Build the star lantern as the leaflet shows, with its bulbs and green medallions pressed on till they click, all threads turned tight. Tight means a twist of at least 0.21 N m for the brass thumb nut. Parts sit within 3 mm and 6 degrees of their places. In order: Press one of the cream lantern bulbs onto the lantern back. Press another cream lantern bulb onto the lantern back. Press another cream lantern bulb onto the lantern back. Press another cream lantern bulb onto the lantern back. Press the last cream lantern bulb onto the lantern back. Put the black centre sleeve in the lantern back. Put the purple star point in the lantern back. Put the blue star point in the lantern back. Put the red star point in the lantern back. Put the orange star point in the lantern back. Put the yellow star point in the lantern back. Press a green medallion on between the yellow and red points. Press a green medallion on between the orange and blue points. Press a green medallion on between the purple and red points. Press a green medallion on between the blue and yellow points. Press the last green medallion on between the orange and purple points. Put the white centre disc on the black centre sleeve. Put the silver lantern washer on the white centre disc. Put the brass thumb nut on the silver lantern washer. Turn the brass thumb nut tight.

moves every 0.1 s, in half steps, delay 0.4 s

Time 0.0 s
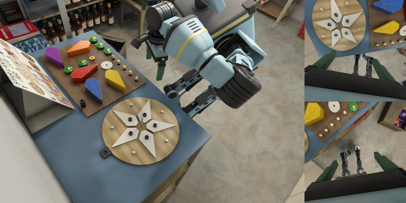C552 R507638488499600500468499595110e487600561 L513638399499600500468500595110e569604348

hold
B500501504
B501504514
B502508527
B502513540
B502516552
B503519562
B503521569
B503522573
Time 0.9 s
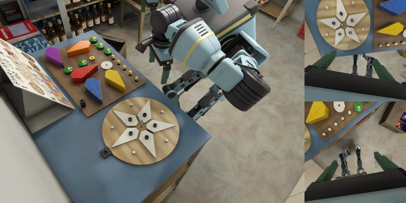C552 R507638481499600500463500593110e484600555 L518638393499600500463500593110e574604345

B503523575
B504523575
B503522572
B503520566
B503517558
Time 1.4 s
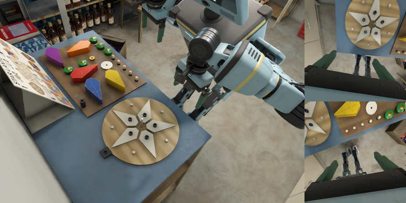C552 R513638448499600500441499581110e474600517 L546638365499600500441500581110e610604334

B502514547
B502511536
B501507523
hold
hold
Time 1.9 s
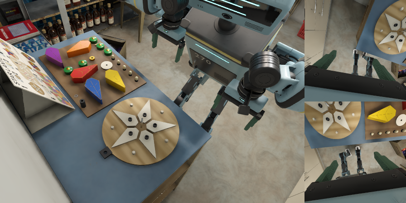C552 R527638418499600500423499564110e472600473 L580638345499600500423500564110e651604331

hold
hold
hold
hold
hold
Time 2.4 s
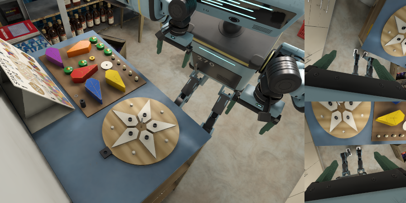C552 R531638412499600500420499560110e474600460 L588638343499600499420500560110e662604332

hold
R488514508500500500460 L513500505
R473532517500500500460 L529500511
R456552528500500500460 L548500517
R443564534500500500460 L557500522
R436572539500500500460e469556574 L551500520
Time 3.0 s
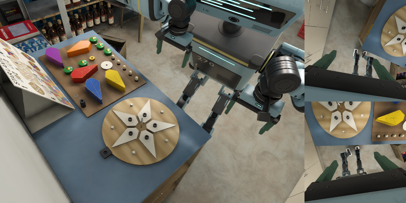C552 R531638412499600500420499560110e474600461 L588638343499600499420500560110e662604332

R435574540500500500461e476556580 L538498515
R435574540e483556581 L521498508
R433576540
R433574540 L500500500
R436572539
